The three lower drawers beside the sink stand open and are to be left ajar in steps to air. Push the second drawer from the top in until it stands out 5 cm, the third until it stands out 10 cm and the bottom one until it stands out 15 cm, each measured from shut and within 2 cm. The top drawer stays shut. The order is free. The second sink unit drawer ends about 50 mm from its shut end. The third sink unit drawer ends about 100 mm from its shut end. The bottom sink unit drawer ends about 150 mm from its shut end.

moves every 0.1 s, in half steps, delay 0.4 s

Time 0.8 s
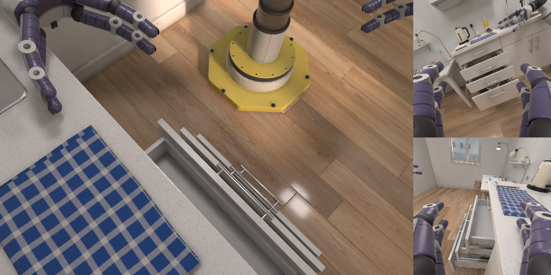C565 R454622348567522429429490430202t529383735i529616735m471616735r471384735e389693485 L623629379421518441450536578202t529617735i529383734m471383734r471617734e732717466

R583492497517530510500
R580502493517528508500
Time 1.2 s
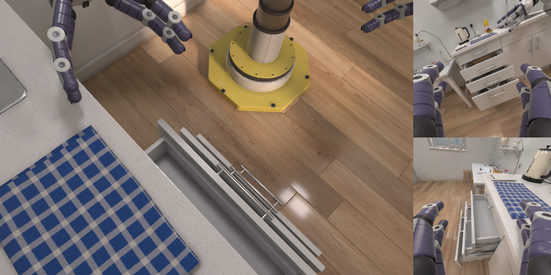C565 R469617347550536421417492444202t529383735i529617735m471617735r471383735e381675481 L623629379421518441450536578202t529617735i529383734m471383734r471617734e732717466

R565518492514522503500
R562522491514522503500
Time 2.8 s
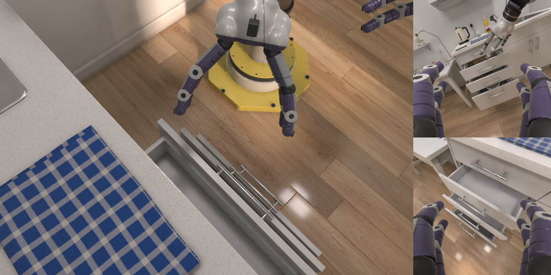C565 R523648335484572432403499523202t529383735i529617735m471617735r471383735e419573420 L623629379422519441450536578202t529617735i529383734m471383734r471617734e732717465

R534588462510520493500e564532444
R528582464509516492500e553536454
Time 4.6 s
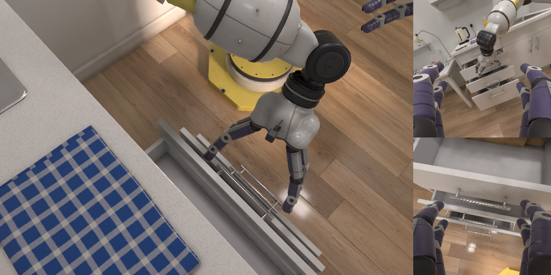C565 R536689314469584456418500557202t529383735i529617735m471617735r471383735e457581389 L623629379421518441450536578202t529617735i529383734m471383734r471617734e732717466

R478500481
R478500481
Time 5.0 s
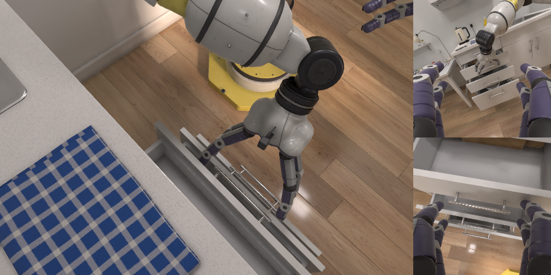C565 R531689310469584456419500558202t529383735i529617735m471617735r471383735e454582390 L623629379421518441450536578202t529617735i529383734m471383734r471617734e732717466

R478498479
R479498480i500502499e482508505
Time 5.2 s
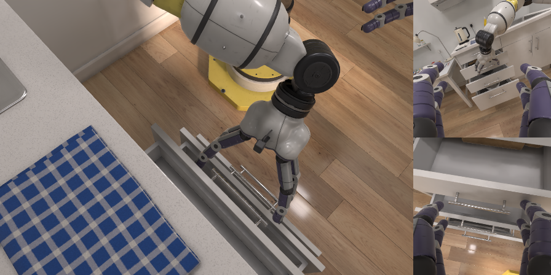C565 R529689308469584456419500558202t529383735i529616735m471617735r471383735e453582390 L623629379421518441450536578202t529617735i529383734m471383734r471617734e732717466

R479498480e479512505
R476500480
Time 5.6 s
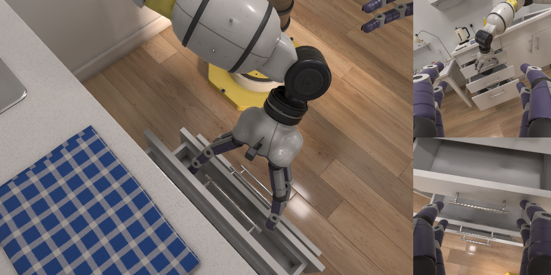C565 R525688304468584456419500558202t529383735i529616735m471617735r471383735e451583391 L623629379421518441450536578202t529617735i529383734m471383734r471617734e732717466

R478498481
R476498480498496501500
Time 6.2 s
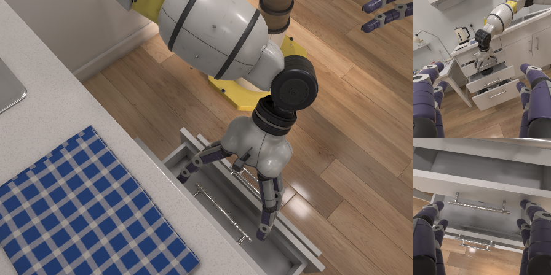C565 R519688298469584456419500558202t529383735i529616735m471617735r471383735e447585392 L623629379421518441450536578202t529617735i529383734m471383734r471617734e732717466

R490500492i500503500
R495500496
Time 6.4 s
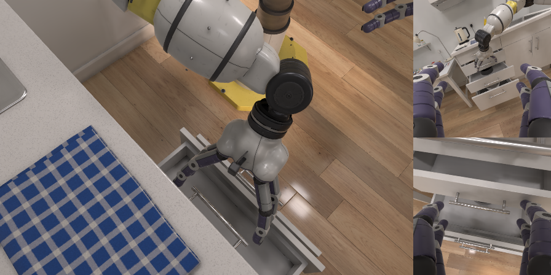C565 R516688296469584456419500558202t529383735i529616735m471617735r471383735e446585392 L623629379421518441450536578202t529617735i529383734m471383734r471617734e732717466

R499500498498498501500
R499500498i500502499
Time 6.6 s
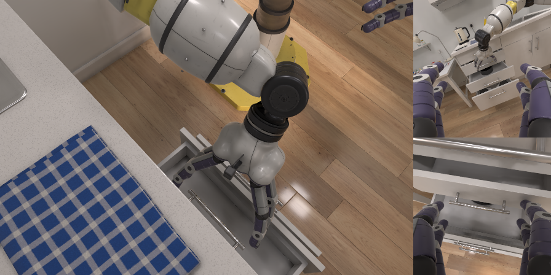C565 R514688294469584456419500558202t529383735i529617734m471617735r471383735e445586393 L623629379421518441450536578202t529617735i529383734m471383734r471617734e732717466

hold
hold
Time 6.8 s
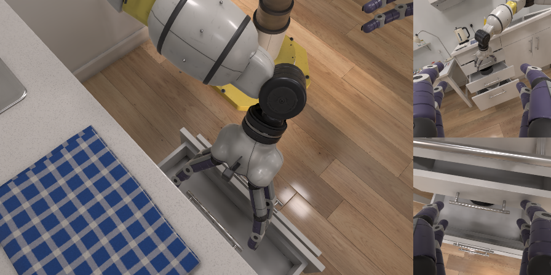C565 R514688294469584456418500558202t529383735i529617735m471617735r471383735e445586393 L623629379421518441450536578202t529617735i529383734m471383734r471617734e732717466

hold
Ri500502499
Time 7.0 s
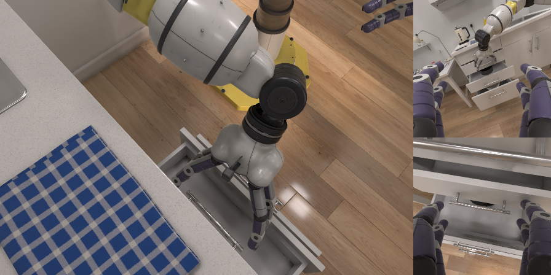C565 R514688294469584455419500558202t529383735i529618735m471617735r471383735e445586393 L623629379421518441450536578202t529617735i529383734m471383734r471617734e732717466

hold
R505500507e491508501
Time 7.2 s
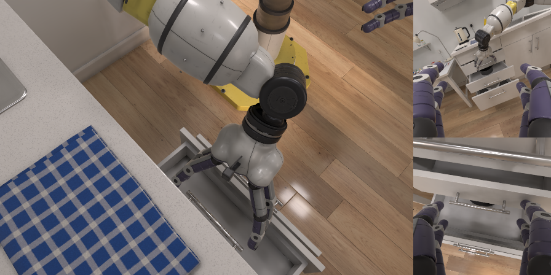C565 R514688294469584455419500558202t529383735i529617735m471617735r471383735e445586393 L623629379421518441450536578202t529617735i529383734m471383734r471617734e732717466

R515502521498496497500i500501499e488508503
R533506541496498491500i500499500
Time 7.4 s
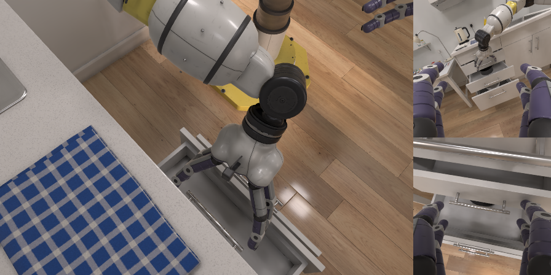C565 R514688294469584455419501558202t529383735i529617735m471617735r471383735e445586393 L623629379421518441450536578202t529617735i529383734m471383734r471617734e732717466

R548506559494498485500
R556508571496498481500
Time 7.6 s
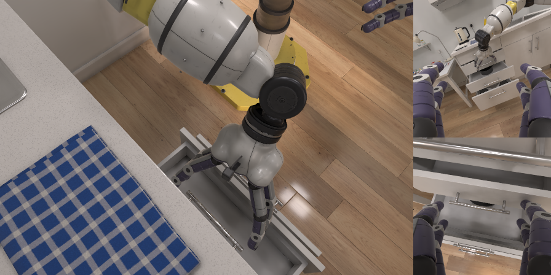C565 R514688294469584455419501558202t529383735i529618735m471617735r471383735e445586393 L623629379421518441450536578202t529617735i529383734m471383734r471617734e732717466

R561510582495498479500e469510514
R563510585497498478500e470512513
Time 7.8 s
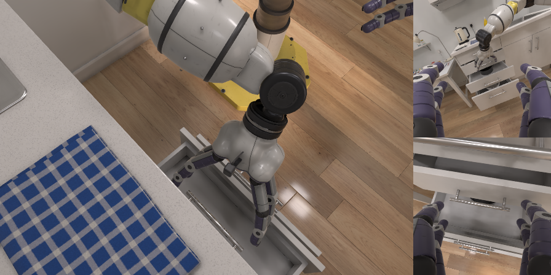C565 R516689297471584454418503557202t529383735i529618734m471617735r471383735e443587393 L623629379421518441450536578202t529617735i529383734m471383734r471617734e732717466

R563512585497496478500e476510511
R560510577498496479500e480508509
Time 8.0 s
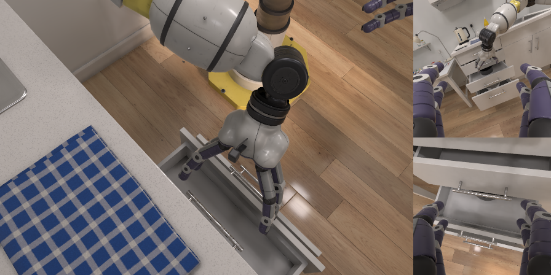C565 R522689304476584451418510557202t529383735i529618734m471617735r471383735e441586395 L623629379421518441450536578202t529617735i529383734m471383734r471617734e732717466

R550508570499498481500e486504507
R543516560500498483500e494486509
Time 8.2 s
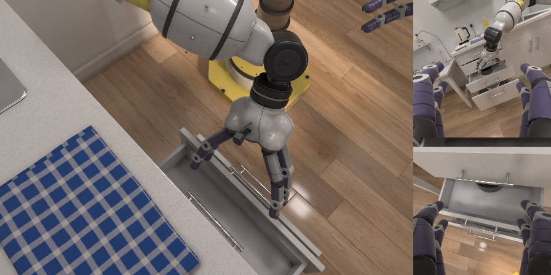C565 R529690313483584449419518556202t529383735i529618734m471617735r471383735e438587396 L623629379421518441450536578202t529617735i529383734m471383734r471617734e732717466

R536528548499498484500e499490506
R526544538499498484500
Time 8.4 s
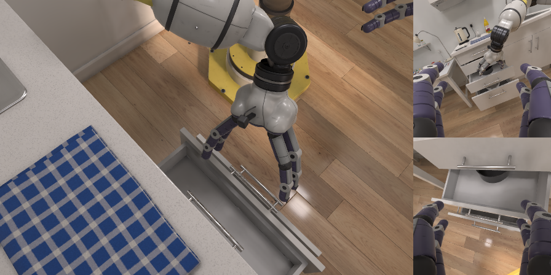C565 R536691322491584447420526554202t529383735i529618734m471617735r471383735e436588397 L623629379421518441450536578202t529617735i529383734m471383734r471617734e732717466

R514556524500496486500
R503560508499496488500e491512501
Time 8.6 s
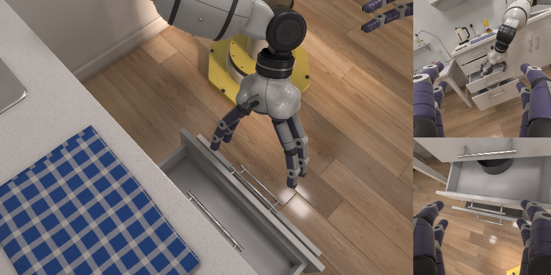C565 R542692329496583445422532554202t529383735i529618734m471617735r471383735e434588398 L623629379421518441450536578202t529617735i529383734m471383734r471617734e732717466

R493556493e500502500
R480542482
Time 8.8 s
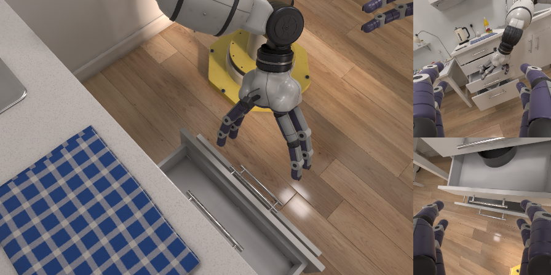C565 R546696334501583444424537553202t529383735i529618734m471617735r471383735e435586398 L623629379421518441450536578202t529617735i529383734m471383734r471617734e732717466

R469528473
R468510471e479502515
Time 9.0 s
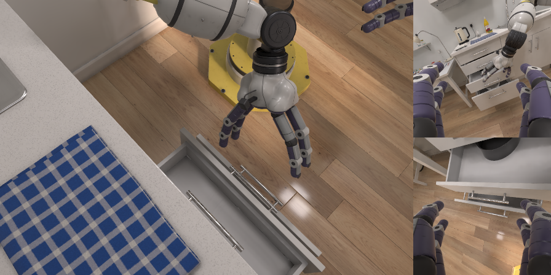C565 R547702336506582443425541552202t529383735i529618734m471617735r471383735e433590398 L623629379421518441450536578202t529617735i529383734m471383734r471617734e732717466

R469502473e490480517
R470500470e490478517
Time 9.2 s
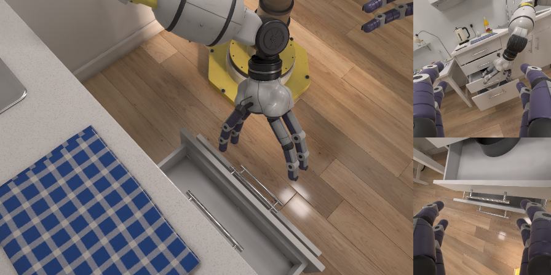C565 R546708335507581442425543551202t529383735i529618734m471617735r471383735e434590398 L623629379421518441450536578202t529617735i529383734m471383734r471617734e732717466

R463500464
R455500458
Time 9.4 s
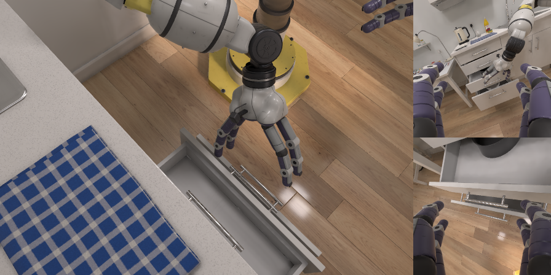C565 R543710332507582443425542551202t529383735i529618734m471617735r471383735e432592398 L623629379421518441450536578202t529617735i529383734m471383734r471617734e732717465

R448500453i500499500
R445500448
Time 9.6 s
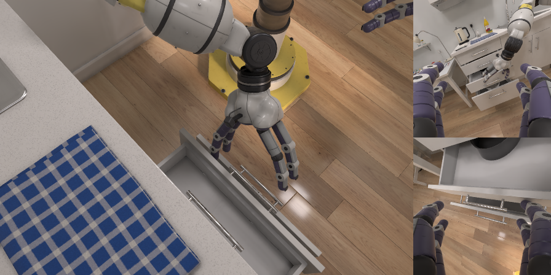C565 R540710329508582443426543552202t529383735i529617734m471617735r471383735e430590400 L623629379421518441450536578202t529617735i529383734m471383734r471617734e732717466

R445500448498498501500
R447500451
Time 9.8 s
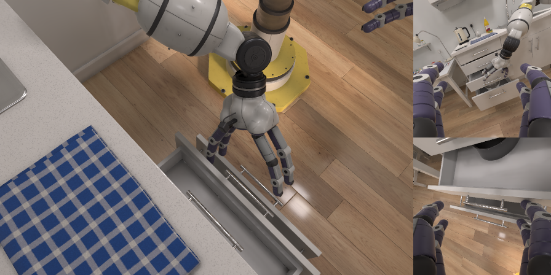C565 R536710325507582444426542552202t529383735i529617734m471617735r471383735e429589402 L623629379421518441450536578202t529617735i529383734m471383734r471617734e732717466

R453500457i500499501
R462500466
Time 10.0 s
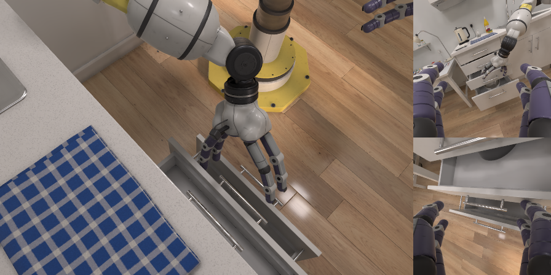C565 R530710320507582444426542553202t529383735i529617734m471617735r471383735e425590404 L623629379421518441450536578202t529617735i529383734m471383734r471617734e732717466

R474500476
R485500489
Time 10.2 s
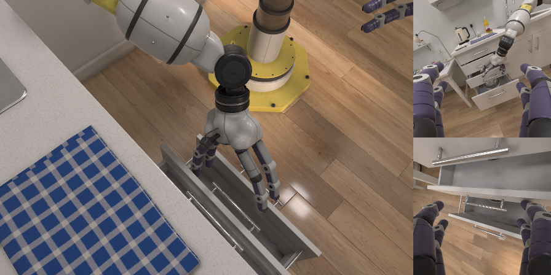C565 R525710315508583444426542553202t529383735i529617734m471617735r471383735e422591406 L623629379421518441450536578202t529617735i529383734m471383734r471617734e732717466

R494500495
hold
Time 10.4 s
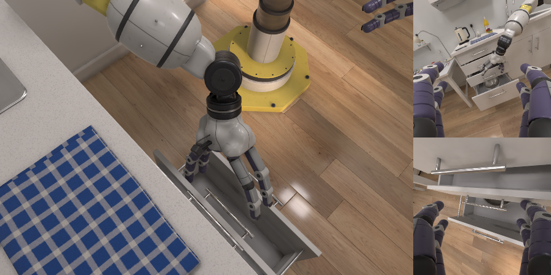C565 R520710310508583444426542553202t529383735i529617734m471617735r471383735e420592408 L623629379421518441450536578202t529617735i529383734m471383734r471617734e732717466

hold
R512506511
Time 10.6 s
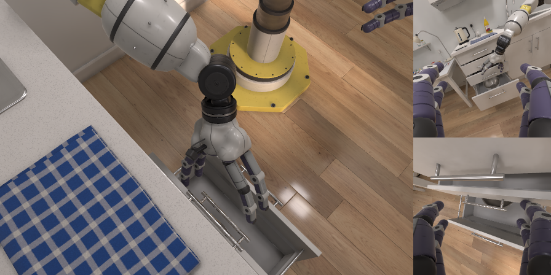C565 R518710308508583444426542552202t529383735i529617735m471617735r471383735e418592409 L623629379421518441450536578202t529617735i529383734m471383734r471617734e732717466

R527512525
R547518543i500501500e520506479
R560524556
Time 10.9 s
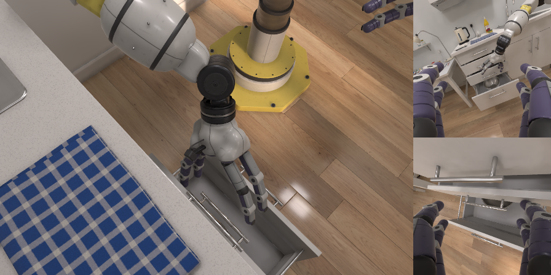C565 R517710308507582444426542553202t529383735i529616735m471617735r471383735e418592409 L623629379421518441450536578202t529617735i529383734m471383734r471617734e732717466

R571528565
R577532571
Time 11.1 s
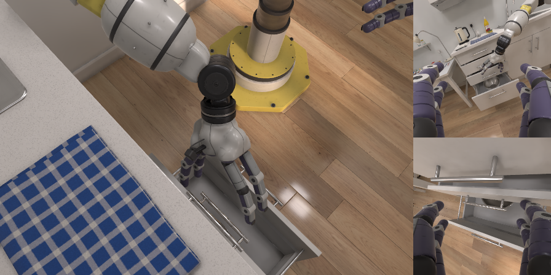C565 R518711309508582444426542552202t529383735i529616735m471617735r471383735e418592409 L623629379421518441450536578202t529617735i529383734m471383734r471617734e732717466

R577532571i500499500
R579532572
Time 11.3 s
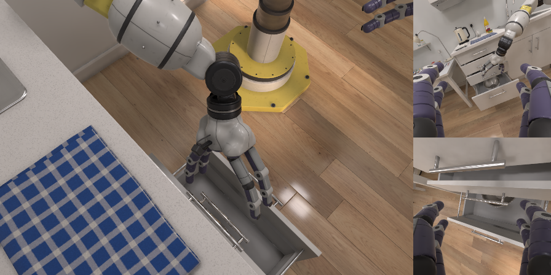C565 R523713313508582444426542552202t529383735i529617735m471617735r471383735e420593407 L623629379421518441450536578202t529617735i529383734m471383734r471617734e732717466

R574530568
R567528563
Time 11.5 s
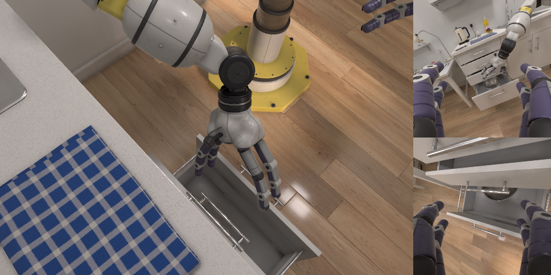C565 R530716320507582443426543552202t529383735i529617735m471617735r471383735e425593403 L623629379421518441450536578202t529617735i529383734m471383734r471617734e732717466

R559530554
R552536547e554522465
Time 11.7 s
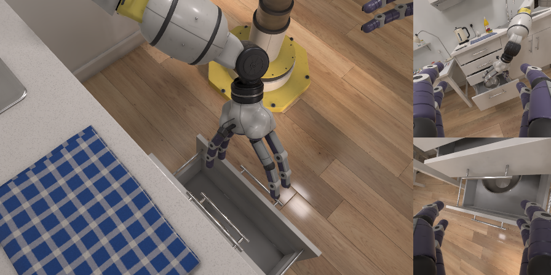C565 R539719328507582443426543552202t529383735i529617735m471617735r471383735e432593397 L623629379421518441450536578202t529617735i529383734m471383734r471617734e732717466

R539548536e546534468
R528562527e540542470
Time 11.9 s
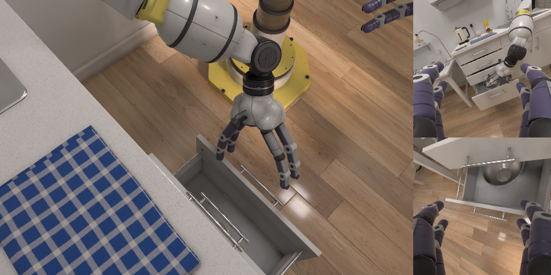C565 R547722336507582443426543552202t529383735i529616735m471617735r471383735e440593392 L623629379421518441450536578202t529617735i529383734m471383734r471617734e732717466

R511562509
R495556496
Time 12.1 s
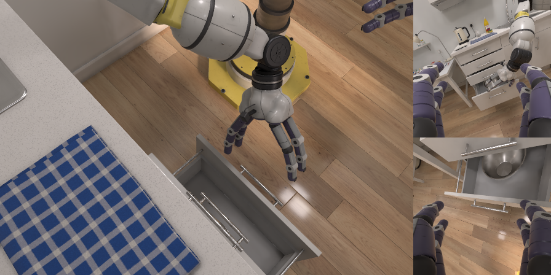C565 R554726342507582443426543552202t529383735i529616735m471617735r471383735e448594388 L623629379421518441450536578202t529617735i529383734m471383734r471617734e732717466

R479544483
R470526474
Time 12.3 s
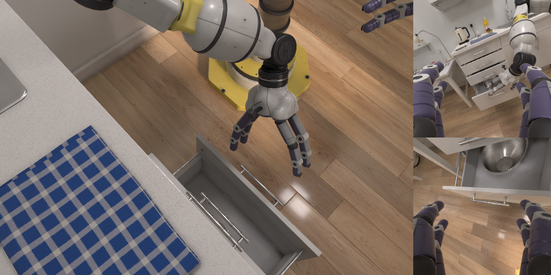C565 R558731347507582443426542552202t529383735i529616735m471617735r471383735e454598384 L623629379421518441450536578202t529617735i529383734m471383734r471617734e732717466

R468510471
R469502473
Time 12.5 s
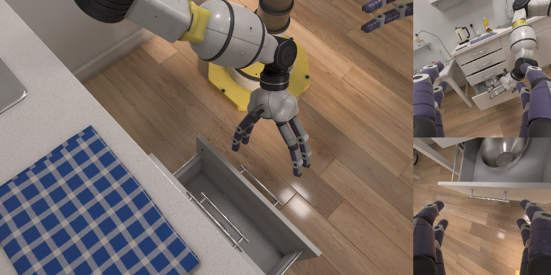C565 R560738348507582443426542552202t529383735i529616735m471617735r471383735e458602381 L623629379421518441450536578202t529617735i529383734m471383734r471617734e732717466

R469500473
R463500467
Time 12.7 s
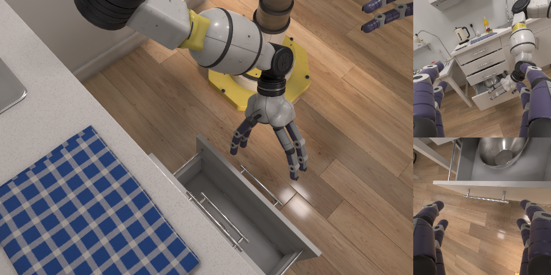C565 R558743346507582443426542552202t529383735i529616735m471617735r471383735e457606380 L623629379421519441450536578202t529617735i529383734m471383734r471617734e732717466

R455500458i500501499
R447500451i500502499
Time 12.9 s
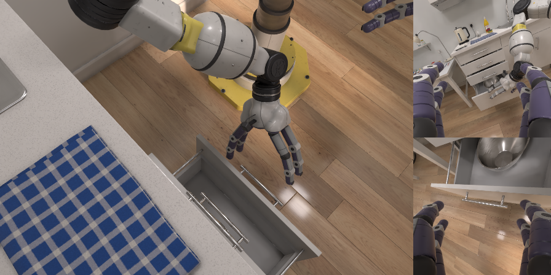C565 R555744343507582443426542552202t529383735i529616735m471617735r471383735e454606382 L623629379421518441450536578202t529617735i529383734m471383734r471617734e732717466

R445500448
R445500448i500503499
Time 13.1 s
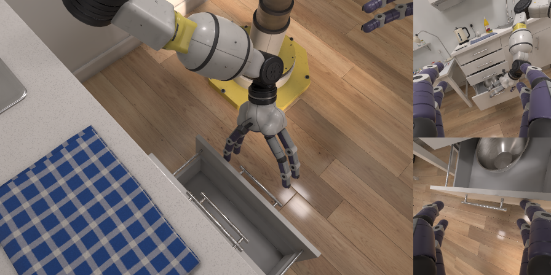C565 R552744341508582444426543552202t529383735i529616735m471617735r471383735e450606383 L623629379421518441450536578202t529617735i529383734m471383734r471617734e732717466

R443500449
R443500449i500503499
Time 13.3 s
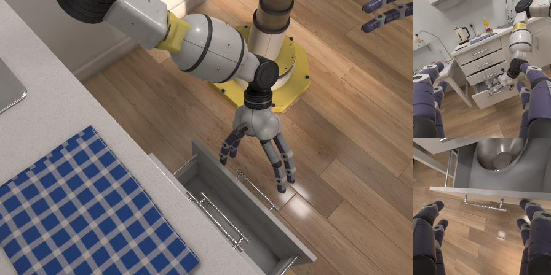C565 R548744337507583444427542553202t529383735i529615735m471617735r471383735e446606385 L623629379421518441450536578202t529617735i529383734m471383734r471617734e732717466

R450500455e482480517
R456500460i500503499e500468510
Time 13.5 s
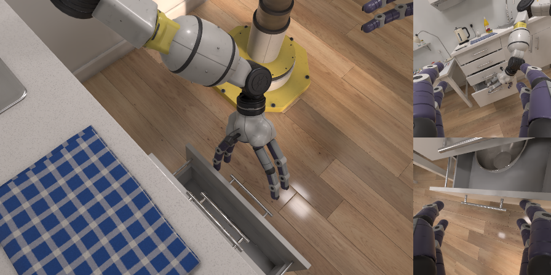C565 R542744331507583444427542553202t529383735i529615735m471617735r471383735e441605388 L623629379421518441450536578202t529617735i529383734m471383734r471617734e732717466

R470498470e500474507
R478500481e502486503
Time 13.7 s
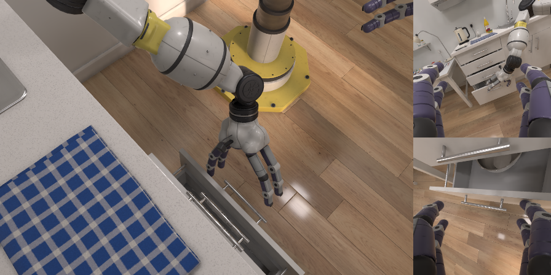C565 R536744326507583444427542553202t529383735i529615735m471617735r471383735e437605390 L623629379421518441450536578202t529617735i529383734m471383734r471617734e732717466

R489500491e503496501
hold
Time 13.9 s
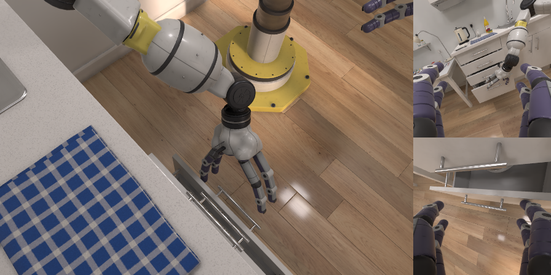C565 R531744321508583444427542553202t529383735i529616735m471617735r471383735e435603392 L623629379421518441450536578202t529617735i529383734m471383734r471617734e732717466

hold
hold
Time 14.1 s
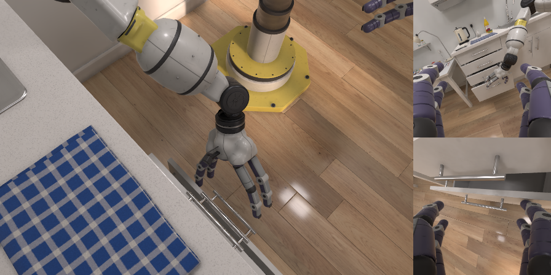C565 R528744318508582444426543552202t529383735i529617734m471617735r471383735e434600393 L623629379421518441450536578202t529617735i529383734m471383734r471617734e732717466

R510496510
R526492524i500501500
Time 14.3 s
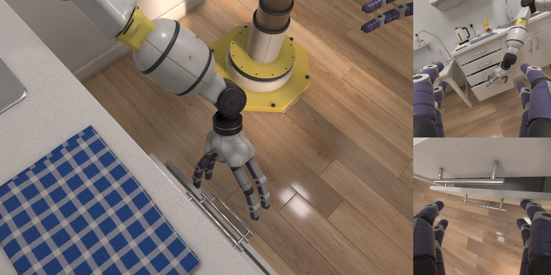C565 R527744317508582444426543552202t529383735i529617734m471617735r471383735e434600394 L623629379421518441450536578202t529617735i529383734m471383734r471617734e732717465

R544482540i500499500
R554472550
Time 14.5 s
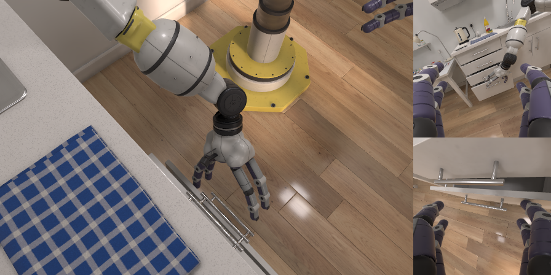C565 R527744317508582444427543553202t529383735i529617734m471617735r471383735e434600394 L623629379421518441450536578202t529617735i529383734m471383734r471617734e732717465

R562458555
R561448553
